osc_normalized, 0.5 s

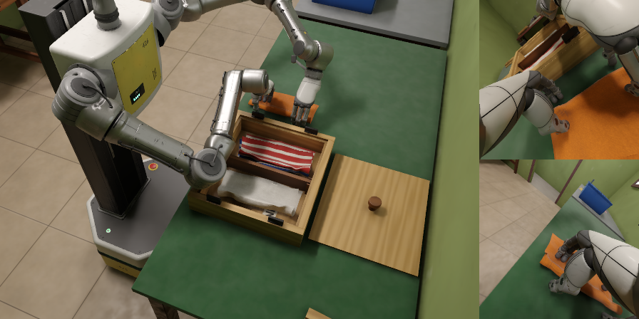R 426 270 19, -1 2 -100, -1 100 2, 50, tips 13 18 134, 25 84 135, 7 84 136, -11 84 131. L 581 269 20, 0 1 -100, -2 100 1, 49, tips 13 -18 134, 25 -84 136, 6 -83 136, -12 -84 131. Base. Camera 775 -802 1064, -23 59 -77, 92 38 1

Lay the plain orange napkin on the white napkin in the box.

[-0.005, 0.009, -0.006, 0.000, 0.000, 0.000, 0.24, 0.005, 0.037, 0.000, 0.000, -0.029, 0.000, 0.000, -0.028, 0.000, 0.000, -0.030, 0.000, -0.002, 0.008, -0.002, 0.000, 0.000, 0.000, 0.26, 0.004, -0.037, 0.001, 0.000, 0.036, 0.000, 0.000, 0.035, 0.000, 0.000, 0.030, 0.000, 0.000, 0.000, 0.000]
